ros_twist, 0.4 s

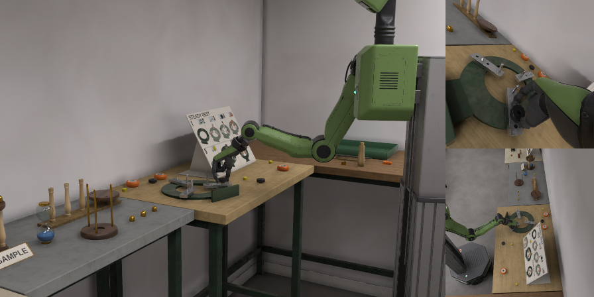R 599 -201 40, 0 0 -100, 99 -14 0, 4, tips 0 35 124, 31 63 125, 6 44 69, -10 42 61. Base. Camera 377 1797 537, 11 -98 -18, -99 -11 1

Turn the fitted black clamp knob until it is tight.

twist: {linear: {x: 0.000, y: 0.000, z: 0.000}, angular: {x: 0.00, y: 0.00, z: 0.00}}
gripper: {position: 0.000}
thumb: {thumb_x: 0.014, thumb_y: -0.011, thumb_z: -0.001}
index: {index_x: -0.003, index_y: 0.007, index_z: 0.002}
middle: {middle_x: 0.000, middle_y: 0.000, middle_z: 0.000}
ring: {ring_x: 0.000, ring_y: 0.000, ring_z: 0.000}
cmd_vel: {linear: {x: 0.000, y: 0.000}, angular: {z: 0.000}}
